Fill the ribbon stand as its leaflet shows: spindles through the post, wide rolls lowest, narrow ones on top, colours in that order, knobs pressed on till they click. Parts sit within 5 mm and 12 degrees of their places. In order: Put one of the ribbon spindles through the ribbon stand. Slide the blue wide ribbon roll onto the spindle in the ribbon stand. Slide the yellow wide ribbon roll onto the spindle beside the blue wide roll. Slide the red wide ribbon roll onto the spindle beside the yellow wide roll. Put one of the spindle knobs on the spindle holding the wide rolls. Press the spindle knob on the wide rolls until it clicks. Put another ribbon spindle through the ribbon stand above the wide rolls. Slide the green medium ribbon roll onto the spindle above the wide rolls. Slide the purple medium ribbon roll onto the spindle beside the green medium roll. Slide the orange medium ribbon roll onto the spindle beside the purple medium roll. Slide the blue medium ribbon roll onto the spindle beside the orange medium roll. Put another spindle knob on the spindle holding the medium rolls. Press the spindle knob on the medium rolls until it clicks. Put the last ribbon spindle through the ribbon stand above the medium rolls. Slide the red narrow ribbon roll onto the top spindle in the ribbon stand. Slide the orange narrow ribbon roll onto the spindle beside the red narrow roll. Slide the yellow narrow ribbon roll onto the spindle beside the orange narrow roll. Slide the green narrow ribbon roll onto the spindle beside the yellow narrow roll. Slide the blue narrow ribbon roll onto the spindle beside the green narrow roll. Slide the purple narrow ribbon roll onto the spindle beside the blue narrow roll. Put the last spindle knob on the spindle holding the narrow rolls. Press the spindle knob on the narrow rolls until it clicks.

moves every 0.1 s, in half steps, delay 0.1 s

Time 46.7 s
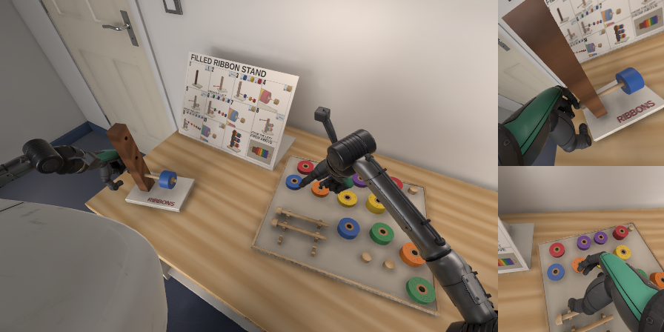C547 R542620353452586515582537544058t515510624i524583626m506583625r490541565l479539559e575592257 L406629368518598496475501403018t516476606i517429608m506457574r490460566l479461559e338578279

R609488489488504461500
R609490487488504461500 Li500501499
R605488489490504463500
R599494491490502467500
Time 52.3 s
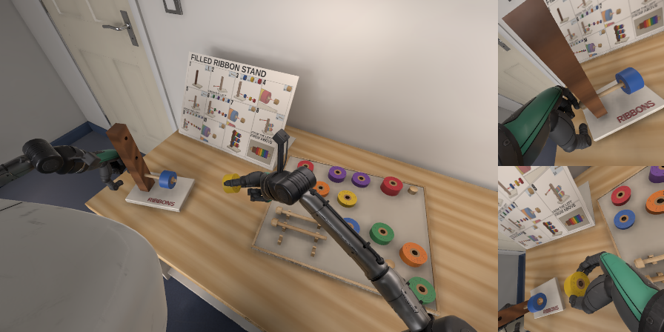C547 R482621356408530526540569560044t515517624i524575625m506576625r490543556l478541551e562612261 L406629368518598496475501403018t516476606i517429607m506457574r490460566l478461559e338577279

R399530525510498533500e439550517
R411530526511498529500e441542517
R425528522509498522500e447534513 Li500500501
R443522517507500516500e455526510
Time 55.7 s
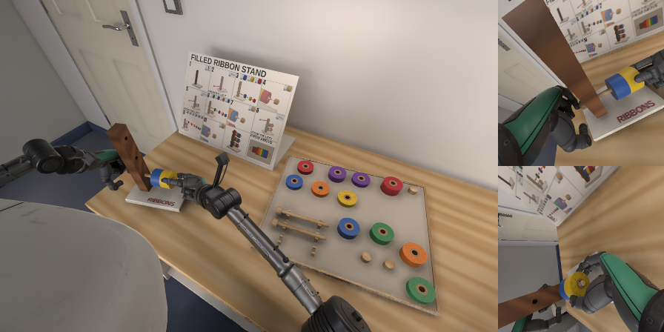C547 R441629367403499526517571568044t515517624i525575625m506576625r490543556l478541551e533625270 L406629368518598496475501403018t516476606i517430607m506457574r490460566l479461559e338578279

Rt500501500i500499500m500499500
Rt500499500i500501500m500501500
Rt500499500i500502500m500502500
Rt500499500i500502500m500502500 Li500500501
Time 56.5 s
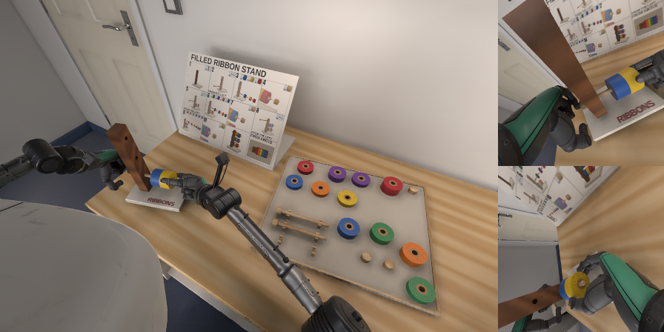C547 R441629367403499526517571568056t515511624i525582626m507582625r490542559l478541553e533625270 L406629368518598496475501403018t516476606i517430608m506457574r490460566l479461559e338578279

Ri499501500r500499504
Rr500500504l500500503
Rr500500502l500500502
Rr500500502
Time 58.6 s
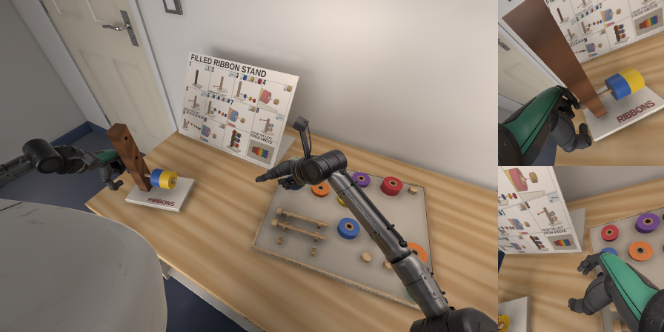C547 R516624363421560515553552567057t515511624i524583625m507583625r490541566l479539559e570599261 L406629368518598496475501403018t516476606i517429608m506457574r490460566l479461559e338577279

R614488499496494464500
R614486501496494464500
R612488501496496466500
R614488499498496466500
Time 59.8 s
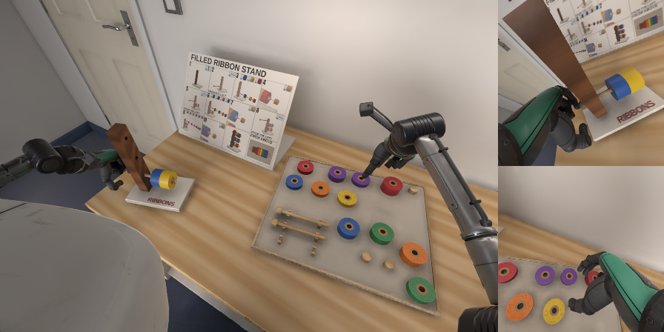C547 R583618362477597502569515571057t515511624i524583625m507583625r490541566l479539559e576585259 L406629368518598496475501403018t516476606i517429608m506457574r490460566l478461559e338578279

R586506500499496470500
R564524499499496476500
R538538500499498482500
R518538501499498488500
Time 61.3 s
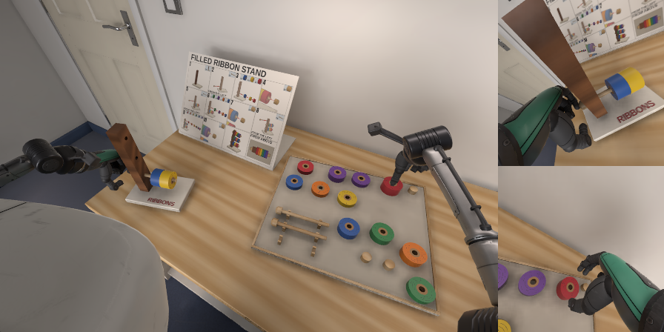C547 R601626362500600500568500573057t515511624i524583625m507583625r490541566l479539559e576585259 L406629368518598496475501403018t516476606i517430607m506457574r490460566l479461559e338578279

Li500500501
hold
hold
R500516500
R500534500
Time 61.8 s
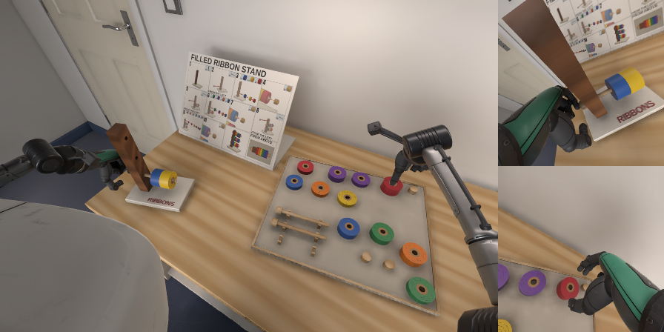C547 R601626362500600500568500573057t515511624i524583625m507583625r490541566l479539559e575585259 L406629368518598496475501403018t516476606i517430608m506457574r490460566l479461559e338578279

R500546500
R500544498 Li500500499
R498534498
R498526498 Li500499499
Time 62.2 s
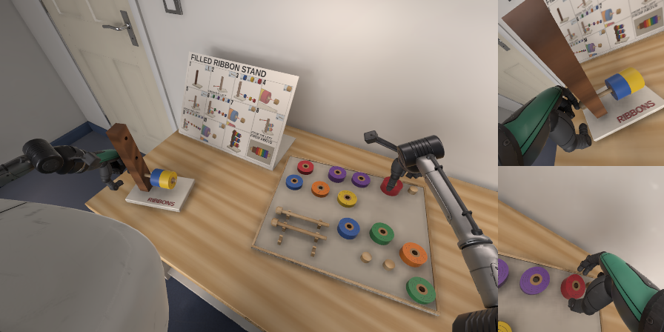C547 R601634362500600500568500573057t515511624i524583625m507583625r490541566l479539559e575588259 L406629368518598496475501403018t516476606i517430608m506457574r490460566l479461559e338578279

R500512500
hold
hold
Li500500501
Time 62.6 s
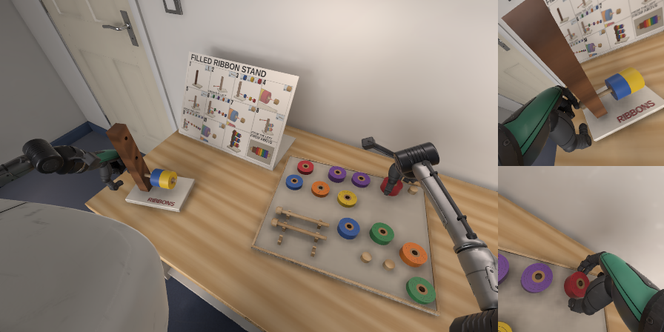C547 R601637362500600500568500573057t515511624i524583625m507583625r490541566l479539559e575589259 L406629368518598496475501403019t516476606i517429608m506457574r490460566l478461559e338578279

hold
Rt500505500i500495500m500495500
hold
Rt500505500i500495500m500495500 Li500501500
Rt500504500i500495500m500495500
Rt500499500i500499500m500499500
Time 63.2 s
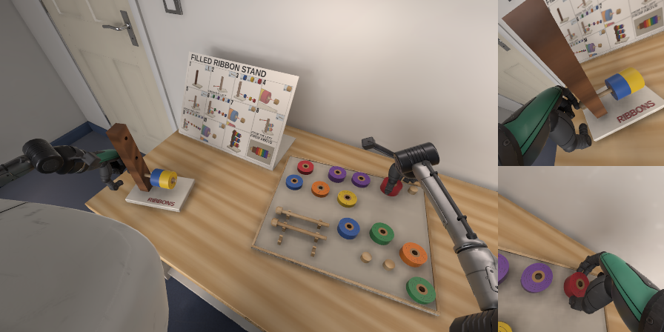C547 R601637362500600500568500573048t515515625i524577626m506578626r490541566l479539559e575589259 L406629368518598496475501403018t516476606i517429608m506457574r490460566l479461559e338578279

Rt501506499i500498499m500497499r500500499
Rt501514498i500495499m500495498r500500497l500500497
Rt501518497i499492499m500492498
R500488500r500500497
R500466500500500502500t501517497i499491499m499490498r500500497l501500498
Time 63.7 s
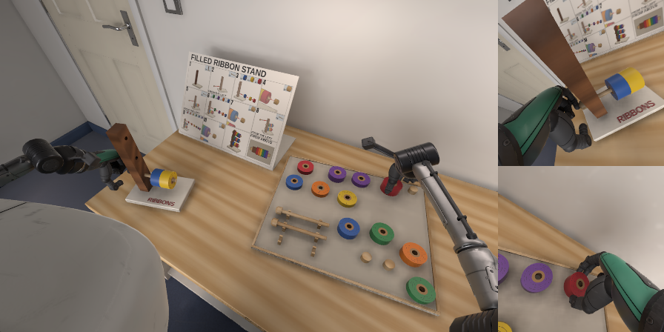C547 R601637362500600500568500573045t515517624i524576625m507577625r490541563l479539557e575589259 L406629368518598496475501403018t516476606i517430608m506457574r490460566l478461559e338578279

R494438500502502504500l501501498
R482414497502502508500r500500497l501501498
R458414492501502516500m500491498l500500498
R431432487503504526500r500501497l500500498 Li500500499
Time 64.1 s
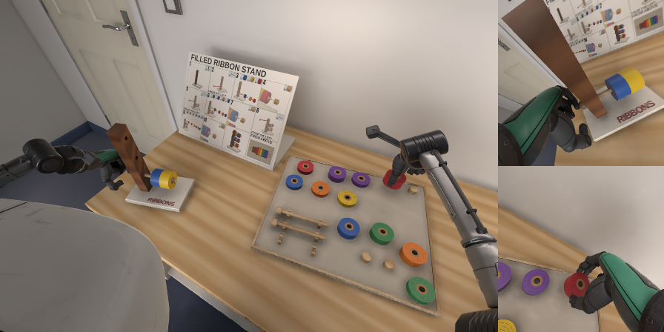C547 R599626362497600501569501572044t515517624i524575625m506576625r490541560l479540555e576586259 L406629368518598496475501403018t516476606i517430608m506457574r490460566l479461559e338578279

R407456483502504534500e509490486
R397470483502504538500t500518497r500501498l500501498e507496484
R393476483502506540500e505502486
R391480481504506540500e505506486
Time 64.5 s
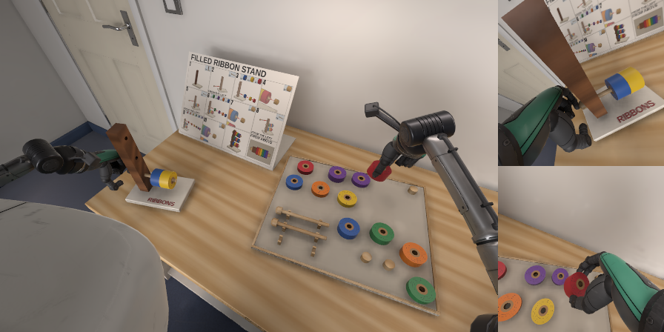C547 R582615359477597503569514571044t515517624i524575625m506576625r490542558l479541552e577584257 L406629368518598496475501403018t516476606i517430607m506457574r490460566l479461559e338578279

R391484481504506538500r499501499l500501499e505508486
R391484483504504538500e505508488 Li500499501
R389488485502504540500
R387492487502504540500
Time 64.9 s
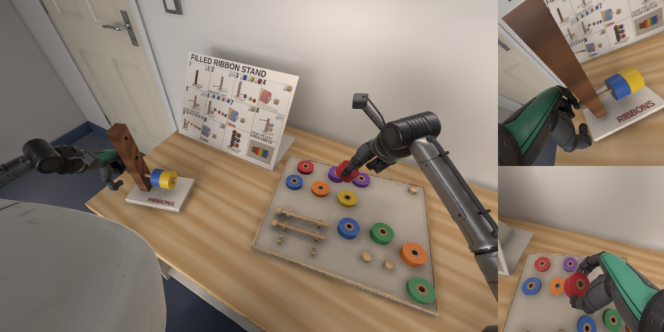C547 R557611356451587508566531569044t514517624i524575625m506576625r490542556l478542551e578586253 L406629368518598496475501403018t516476606i517429607m506457574r490460566l479461559e338578279

R386498491502506540500
R386502495504506538500
R386508499504504538500
R386514501504504536500 Li500501500
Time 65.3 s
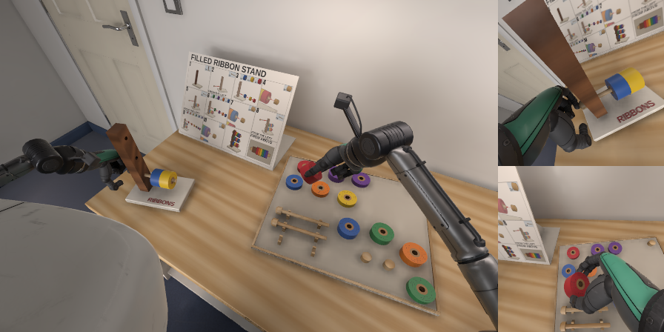C547 R533610355431571513559545567044t514517624i524575625m506576625r490542556l478542551e577591254 L406629368518598496475501403019t516476606i517429608m506457574r490460566l479461559e338578279

R388522503502504536500e485532511
R390526507502504536500e481534513
R389530509504504534500
R389530511504504532500
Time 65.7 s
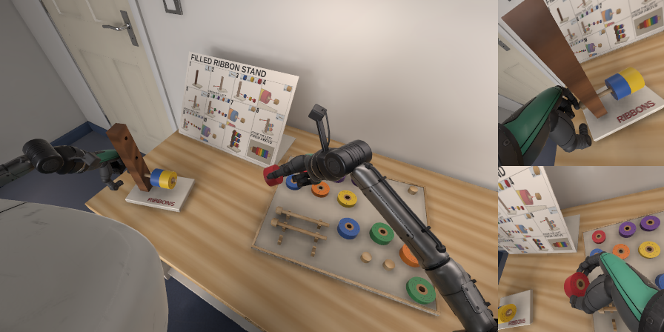C547 R510614356416552516548557566044t514517624i524575625m506576625r490542556l478542551e573598257 L406629368518598496475501403018t516476606i517430608m506457574r490460566l479461559e338577279

R389532511504504532500t502517498
R391534511504506534500
R391534511502506534500
R391534511502504532500e451550520
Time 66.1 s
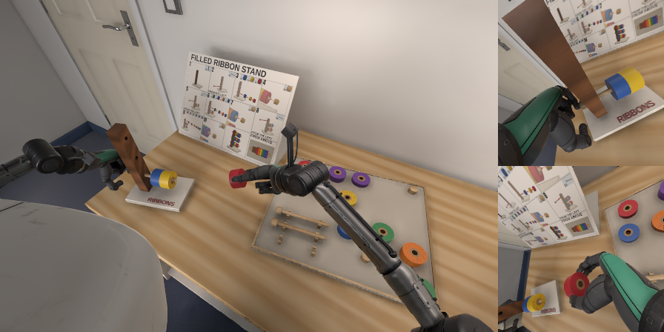C547 R488620359407531521537565567044t515517625i524575625m506576625r490542556l478542551e564609261 L406629368518598496475501403018t516476606i517430608m506457574r490460566l479461559e338578279

R393532511505504530500t501515497i499493499m500492498e447546519 Li500500499
R399532511505506528500
R411526510503506526500t500514497m500493498
R426522508503504522500t500515498
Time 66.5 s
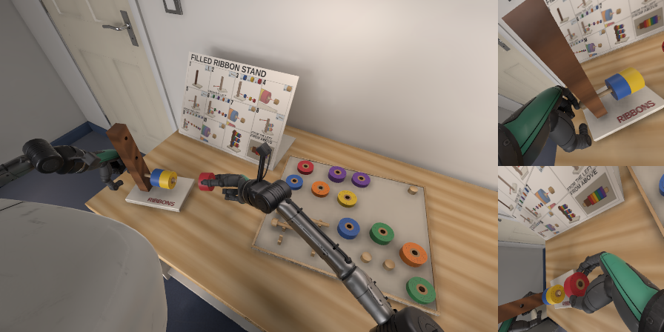C547 R469625361404513523526569567044t515516624i524575625m506576625r490542556l478542551e556616264 L406629368518598496475501403018t516476606i517430607m506457574r490460566l478461559e338577279

R444516507501502514500t501516497i499492499m500492498
R458510506502502508500t501518497m500491498
R474502505
Li499500501
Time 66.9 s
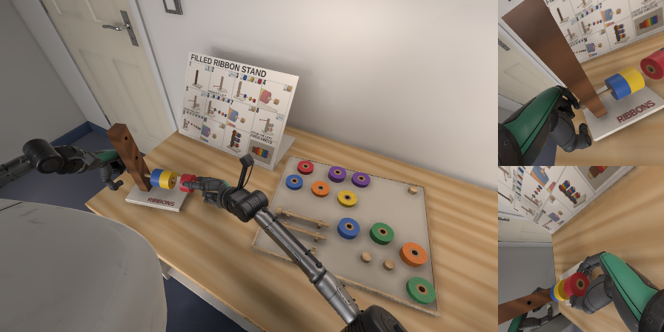C547 R455629363403501525519571568044t514517624i523575625m506576625r490542556l478542551e546622266 L406629368518598496475501403018t516476606i517430607m506457574r490460566l479461559e338577279

hold
R502500500
hold
R500500500500500502500t501516497
hold
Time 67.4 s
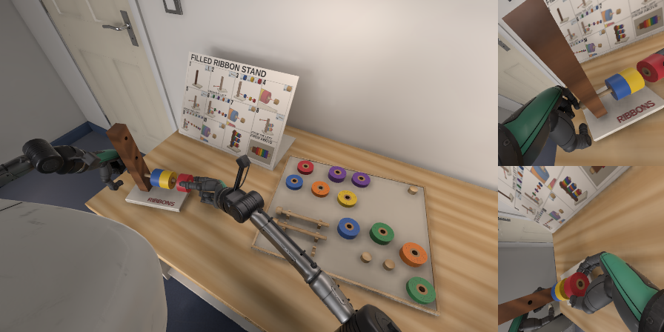C547 R455629363403501526519571568044t514517624i523575625m506576625r490542556l478542551e546622266 L406629368518598496475501403018t516476606i517429608m506457574r490460566l479461559e338577279

hold
hold
R496498502
R492498504502502504500 Li500500499
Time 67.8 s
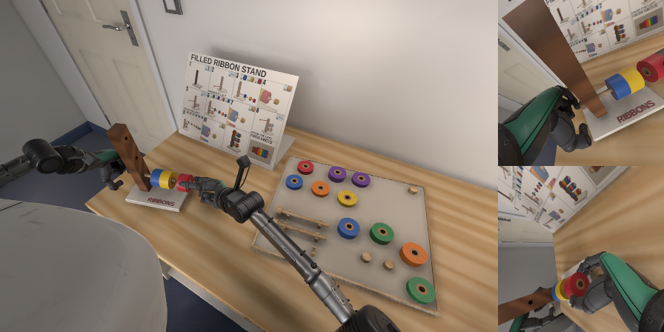C547 R454629363403501526518571568044t515517624i523575625m506576625r490542556l478542551e545623266 L406629368518598496475501403018t516476606i517429608m506457574r490460566l478461559e338577279

R488500503
R488500501502504506500
R490498502
R490498502
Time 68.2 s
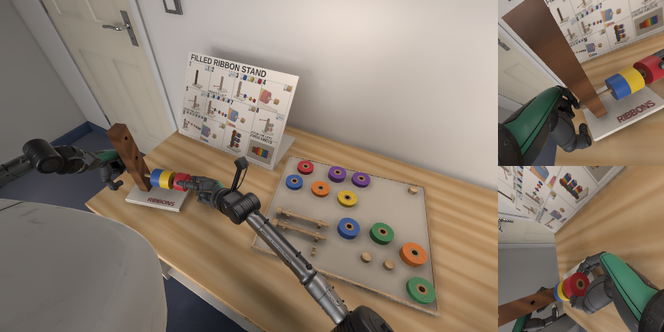C547 R452629364404497528517571568044t515517624i523575625m506576625r490542556l478542551e543624266 L406629368518598496475501403018t516476606i517429607m506457574r490460566l478461559e338577279

R490498504e498496510
R488498503e496496510
R484498505 Li500500501
R474498505
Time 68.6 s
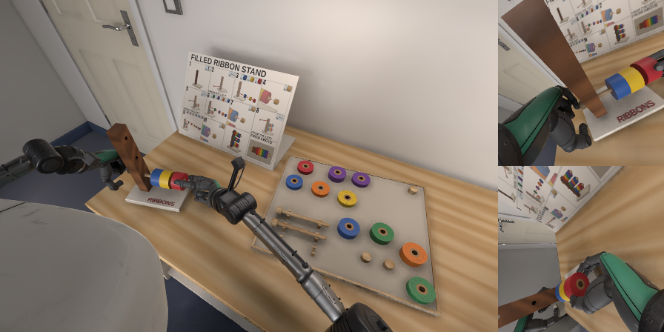C547 R450628365404497528517571568044t514517624i523575625m506576625r490542556l478542551e542624267 L406629368518598496475501403018t516476606i517429607m506457574r490460566l478461559e338578279

R468500506
R464498508
R468498508
R476498507
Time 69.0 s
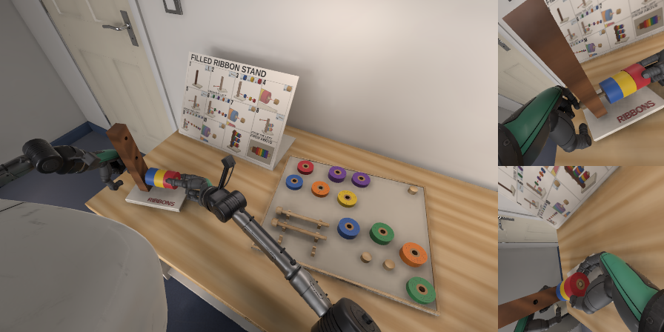C547 R443628367404497527517571568044t515517624i523575625m506576625r490542556l478542551e536625270 L406629368518598496475501403018t516476606i517429608m506457574r490460566l479461559e338578279

R486498503
hold
hold
Li500500499
hold
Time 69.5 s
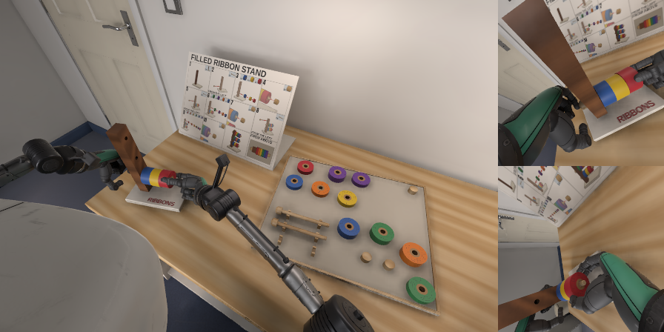C547 R441628367404497528517571568044t514516624i523575625m506576625r490542556l478542551e534625271 L406629368518598496475501403018t516476606i517429607m506457574r490460566l479461559e338578279

Rt500508499i500496499m500496499
Rt500501500i500499500m500499500
Rt500499500i500501500m500501500
Rt500499500i500502500m500502500
Rt500498500i500503500m500502500 Li500501500
Rt500498500i500503500m500503500
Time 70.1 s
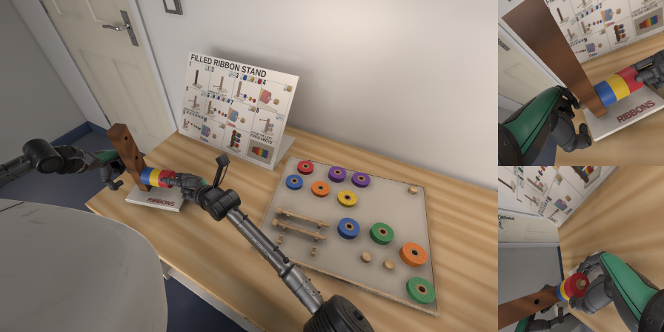C547 R441628367404497528517571568049t514514624i524577625m506578625r490542556l478542551e534625271 L406629368518598496475501403018t516476606i517429607m506457574r490460566l478461559e338578279

Rt500496500i500505500m500504500r500500503l500499503
Rt501497500r500499504 Li500500501
Rr501497504l501498506
Rr500499505l500499503
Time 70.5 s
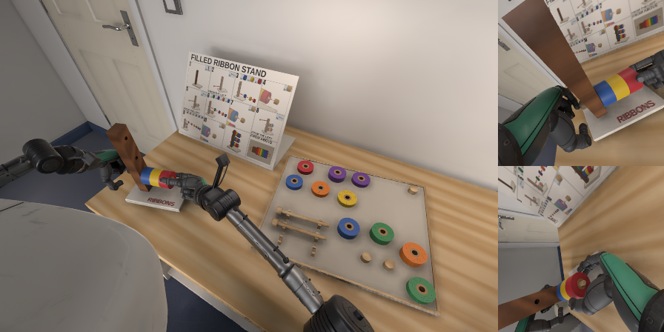C547 R441628367404497528517571568057t515511624i524582625m506582625r490541559l478541554e534625271 L406629368518598496475501403018t516476606i517430608m506457574r490460566l478461559e338578279

Rr500499504l500500503
Rr500501503l500500502
Rr500500502
Rr500500502
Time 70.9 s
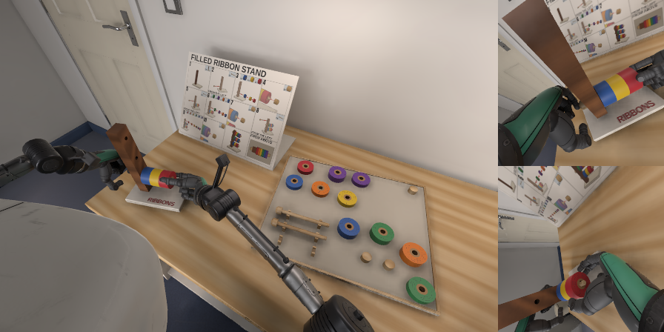C547 R441628367404497528517571568057t515510624i524582625m506583625r490540564l478540558e534625271 L406629368518598496475501403018t516476606i517430608m506457574r490460566l479461559e338578279

R510500496l501500501
R528500491498500498500 Li500500499
R555496487498500494500l500499501e549488486
R581490484496500490500l500499501
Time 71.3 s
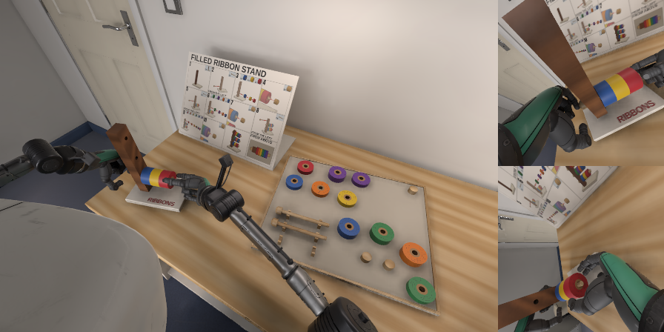C547 R446628366404499528519571567057t515510624i524582625m506583625r490540566l479540559e539624269 L406629368518598496475501403018t516476606i517430607m506457574r490460566l478461559e338578279

R597480483495500482500
R605468483491500474500
R607458485489502469500
R607456485488502467500e566438495
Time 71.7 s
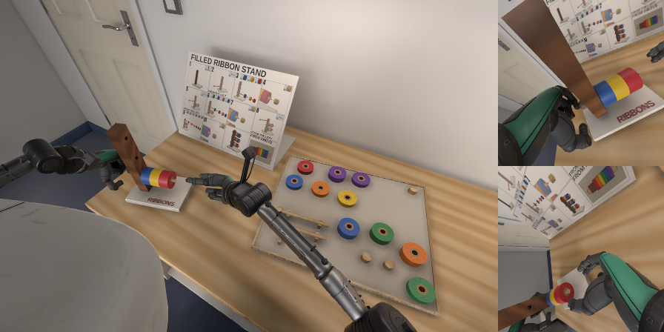C547 R467623362405516528531571563057t515510624i524582625m506583625r490540566l479539560e553617266 L406629368518598496475501403018t516476606i517430607m506457574r490460566l479461559e338578279

R607458485488502465500e562436495
R605460481488502463500e556436493
R605466475486502461500
R604470469486502461500 Li499499501
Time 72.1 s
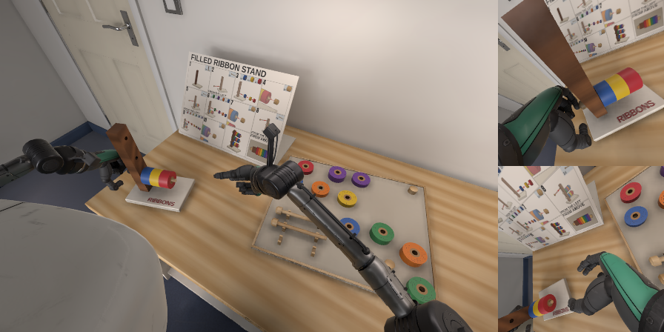C547 R488616358413540528549567556057t515510624i524582625m506583625r490540566l479539560e565605264 L406629368518598496475501403018t516476606i517430607m506457574r490460566l479461559e338577279

R602478461486500461500
R598484457486502461500
R594490450486502461500
R591496446488502461500
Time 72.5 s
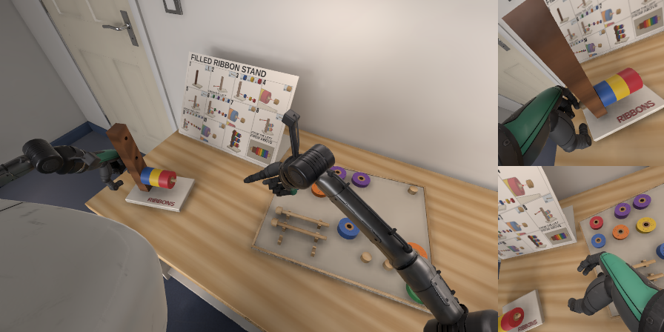C547 R508614349427564524566556550057t515510624i524582625m506583625r490540566l479539560e573596258 L406629368518598496475501403019t516476606i517429608m506457574r490460566l479461559e338577279

R591500442488502463500
R589504440486502463500e532462457 Li500501500
R587506440486502461500
R587506440486502461500
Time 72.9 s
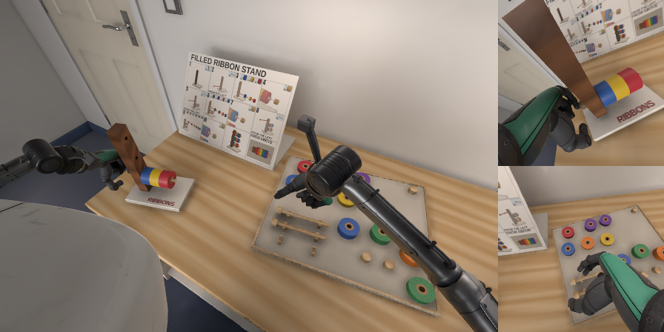C547 R527615337446582519579542544057t515510624i524582625m506583625r490540566l479539560e579589249 L406629368518598496475501403018t516476606i517429608m506457574r490460566l479461559e338578279

R587506440486502461500 Li500500499
R587506438486502461500
R585508438486502461500
R585508438486502461500
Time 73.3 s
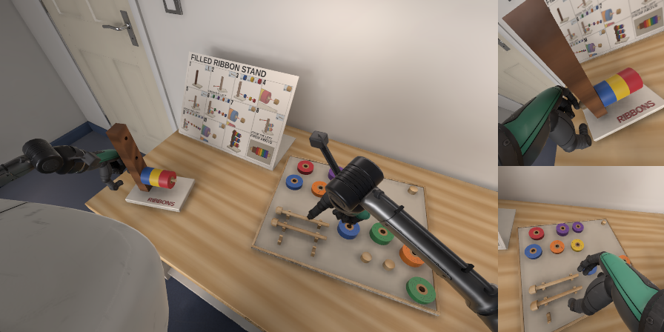C547 R543616326467593512588526541057t515510624i524582625m506583625r490540566l479539560e582585242 L406629368518598496475501403018t516476606i517429607m506457574r490460566l478461559e338578279

R583510442486502463500
R577512446488502465500
R564522453489502471500
R546536466491502478500
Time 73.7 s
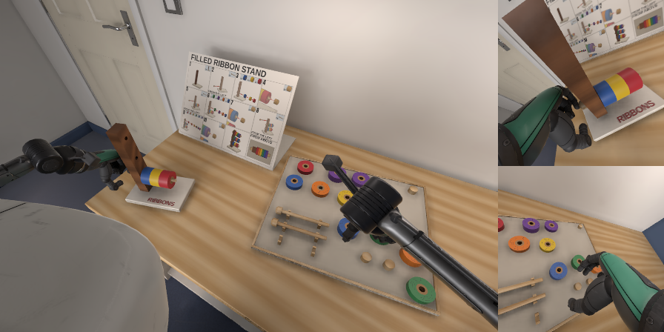C547 R559619314491599504592507538057t515510624i524582625m506583625r490540566l479539560e585580232 L406629368518598496475501403018t516476606i517429607m506457574r490460566l479461559e338578279

R527542479493500486500
R510540490496500492500
R504526496 Li500501501
R500512500
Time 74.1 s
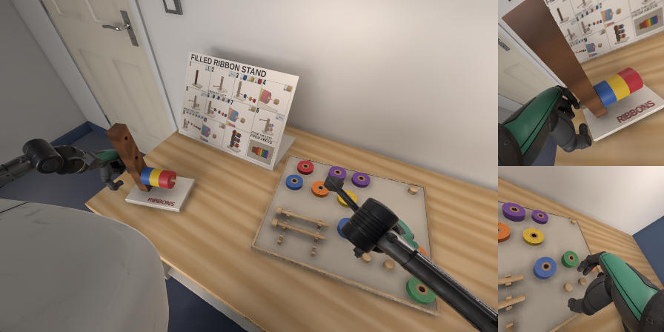C547 R565627310500600500593500537057t515510624i524582625m506583625r490540566l479539560e585580227 L406629368518598496475501403018t516476606i517430607m506457574r490460566l478461559e338578279

R500502500
hold
hold
R500500500
Li500500499
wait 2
R504516500t500506500i500495500m500494500 Li500499500
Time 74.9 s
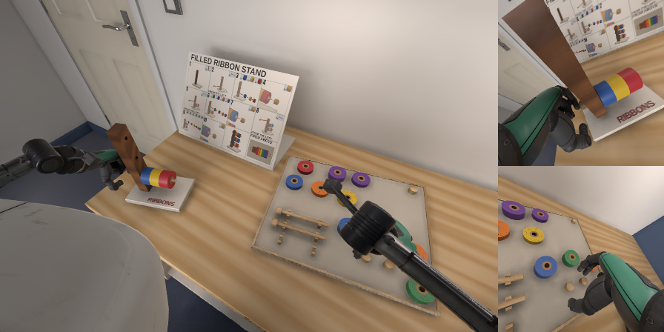C547 R565628310500600500593500537057t515510624i524582625m506583625r490540566l479539560e585580227 L406629368518598496475501403018t516476606i517430607m506457574r490460566l479461559e338578279

R506534500t500512500i500489500m500489500
R508546500t500506500i500498500m500498500
R504546500t501517497i499492499m500493498r500500498l500501498
R502538500t500502500i500496500m500496500r500500501l501500500
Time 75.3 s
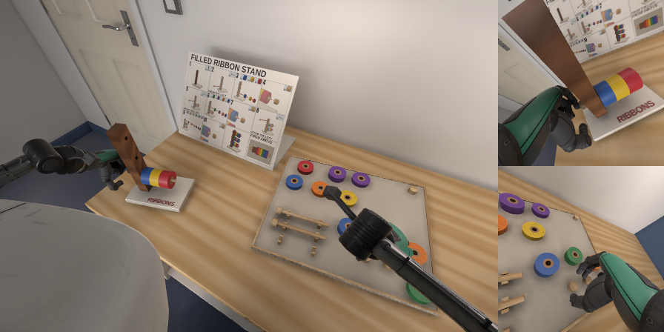C547 R566636311500600500593500537038t515522624i523575625m506575625r490540565l478539559e585582227 L406629368518598496475501403018t516476606i517429607m506457574r490460566l479461559e338578279

R500526500t500502500i500497500m500497500r500500501
R500512500t501513497i500492498m500492498r500500498l500500499
Rt500498500i501500500m500499500r499500500l499500500
Rt499495501i500502501m500502501r500500501l500500501
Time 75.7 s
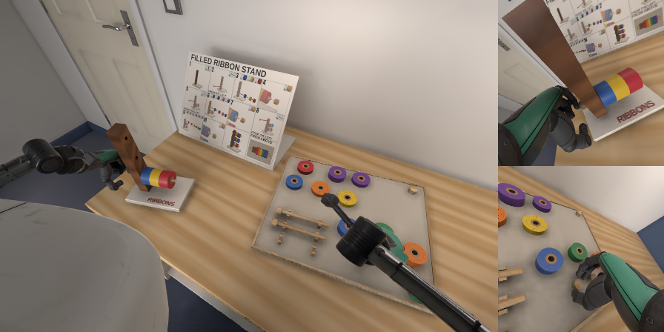C547 R566639311500600500593500537022t516531622i524567624m506567624r490540565l478539559e585583227 L406629368518598496475501403018t516476606i517429607m506457574r490460566l478461559e338578279

Ri500504501
R500500500l501500500
Rt500505500i500494500m500495500
Ri500495500 Li500501501
Ri500495500m500495500
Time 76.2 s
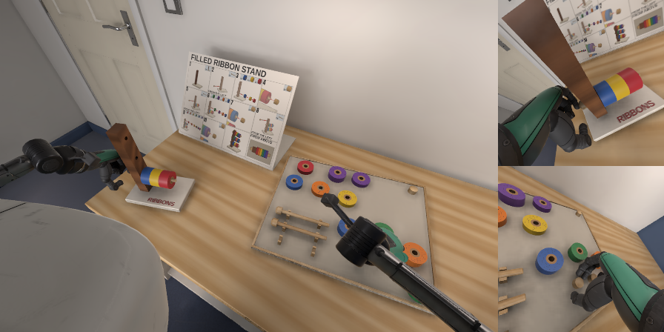C547 R566639311500600500593500537028t515526624i524568626m506569625r490540566l479539560e585583227 L406629368518598496475501403018t516476606i517429607m506457574r490460566l479461559e338578279

Rt500504500i500494500m500495500
Rm500495500
Rt500503500i500494500m500495500
Rt500499500i500494500m500495500 Li500500499
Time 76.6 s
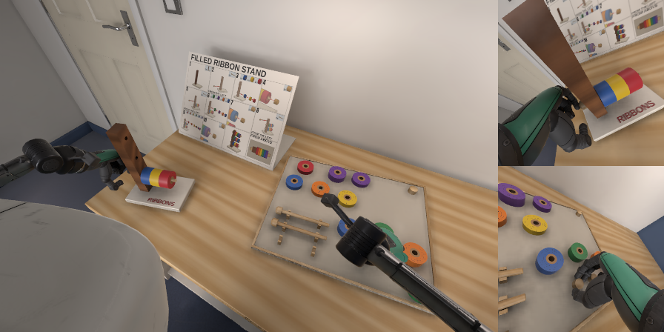C547 R566639311500600500593500537018t515530624i524562626m506563626r490540566l479539560e585583227 L406629368518598496475501403018t516476606i517430608m506457574r490460566l479461559e338578279

Rt500503499i500498499m500498499
Rt501513497i499496498m500496498r500500497l500500498
Rt502521493i498493497m500493496l500500497 Li500499500
R500488498t502522493i498491497m499491496r500500497
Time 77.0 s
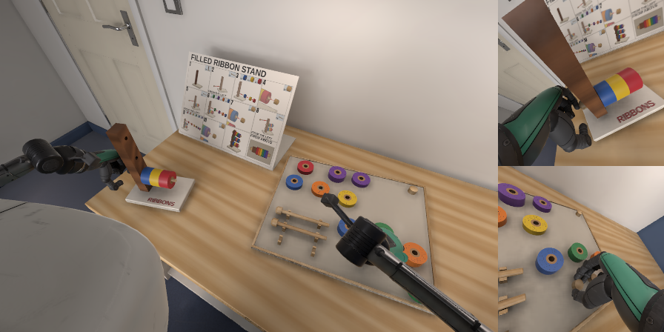C547 R566639311500600500593500537016t515530624i524560625m506561625r490540566l479539559e585583227 L406629368518598496475501403018t516476606i517430608m506457574r490460566l478461559e338578279

R500466498i498489496m499489495r500500497l501501497
R494438504502500504500r500500497
R481416511504500508500r500500497l501501498e502480508
R457424522505498518500r500500497l500500498
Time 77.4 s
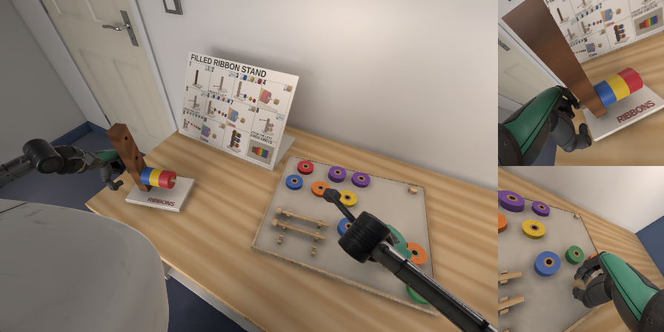C547 R566633311499600501593501537013t515532624i524560625m506561625r490540561l479540555e585581227 L406629368518598496475501403018t516476606i517429608m506457574r490460566l478461559e338578279

R428454533509498528500
R410486542510496537500m500490496r500501497l500500498
R404500545512496539500 Li500501500
R404504545512496539500
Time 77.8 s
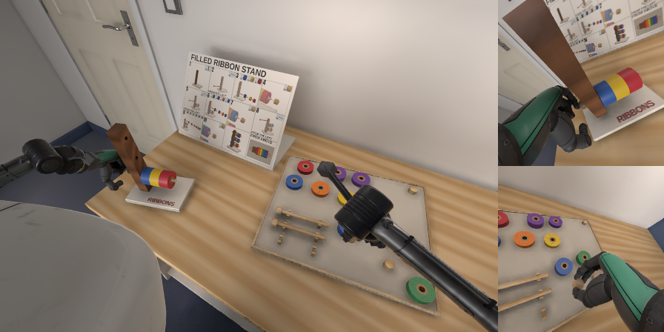C547 R550623318478597507590517539013t515532624i524560625m506561625r490541558l479540552e584583235 L406629368518598496475501403018t516476606i517429608m506457574r490460566l479461559e338577279

R404506543512498539500r499501499l500501499
R404506545514498539500
R402508545514498541500e484526537
R402508545514496541500r500502499l500501499
